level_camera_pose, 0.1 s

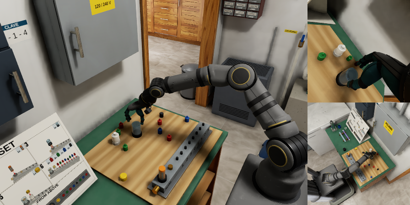R -96 663 824, 0 100 0, -92 0 40, 52, tips 12 7 105, 17 72 106, 3 72 105. Base. Camera 1579, -1 57 82, 100 2 0
R476666456500600500408500540052t500500500i500500500m500500500 B500500500

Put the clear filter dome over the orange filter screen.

R476670456500600500408500540053t500499500
